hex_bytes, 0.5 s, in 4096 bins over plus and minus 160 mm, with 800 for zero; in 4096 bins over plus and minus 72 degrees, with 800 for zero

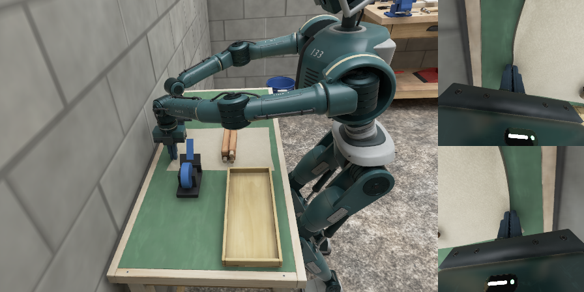R -201 653 1031, 0 100 -1, -100 0 9, 2. L -216 653 883, 0 100 -1, 100 0 -10, 2. Base. Camera 1467, -4 57 82, 100 7 0

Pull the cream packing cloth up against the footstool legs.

8046EF636800800800FFF7FF93A657800800800FFF8047FF800
